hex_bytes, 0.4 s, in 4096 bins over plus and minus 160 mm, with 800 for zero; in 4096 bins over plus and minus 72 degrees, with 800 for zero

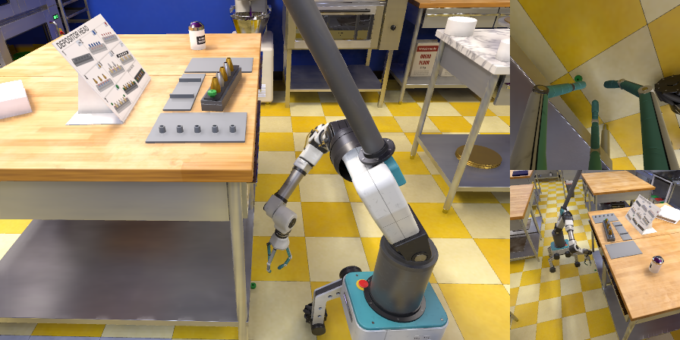R 61 1270 1098, -16 99 0, 46 8 -88, 42, tips 0 -27 199, 24 13 199, -23 14 200. Base. Camera 1438, -1 56 83, 100 2 0

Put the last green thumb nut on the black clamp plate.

7BD76BB138447727F5C33800800800800800800800800800800800800
